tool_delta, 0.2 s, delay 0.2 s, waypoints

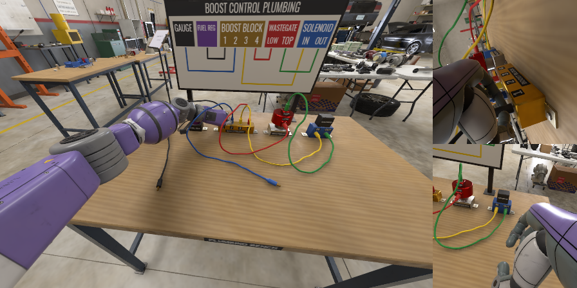R 433 185 185, -39 91 12, 28 0 96, 14, tips 17 27 106, 17 68 108, 6 44 74, -10 40 66. L 36 324 580, 40 42 81, -90 0 44, 1, tips 17 -36 106, 18 -57 109, 7 -46 62, -10 -43 56. Base. Camera 1226, 0 63 78, 100 0 0

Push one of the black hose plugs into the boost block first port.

R501502501500500500501t499500499i500500500m500500500r500500500 L503500502500501501501t500502500i500499500m500500500r500500500 B500500500
